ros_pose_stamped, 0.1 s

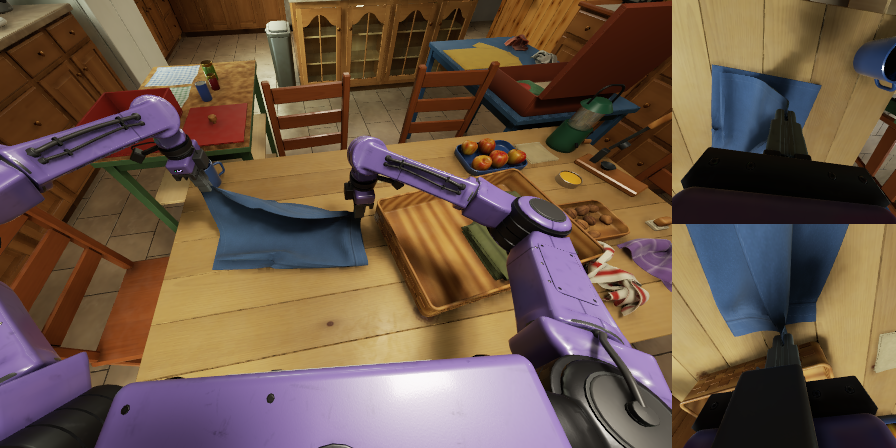R 525 -98 119, 0 0 -100, 100 4 0, 3. L 595 339 186, 4 0 -100, 100 3 4, 3. Base. Camera 122 -4 651, 57 -4 -82, -6 -100 0
right_pose: {position: {x: 0.5247, y: -0.0975, z: 0.1193}, orientation: {x: -0.694, y: -0.720, z: 0.000, w: 0.000}}
right_gripper: {position: 0.0033}
left_pose: {position: {x: 0.5948, y: 0.3394, z: 0.1855}, orientation: {x: 0.695, y: 0.719, z: 0.015, w: 0.014}}
left_gripper: {position: 0.0025}
base: {forward: 0.0000, left: 0.0000, turn_left: 0.000}

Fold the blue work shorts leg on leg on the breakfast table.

right_pose: {position: {x: 0.5402, y: -0.0968, z: 0.1021}, orientation: {x: -0.694, y: -0.720, z: -0.002, w: 0.000}}
right_gripper: {position: 0.0023}
left_pose: {position: {x: 0.6205, y: 0.3407, z: 0.1558}, orientation: {x: 0.695, y: 0.719, z: 0.018, w: 0.016}}
left_gripper: {position: 0.0000}
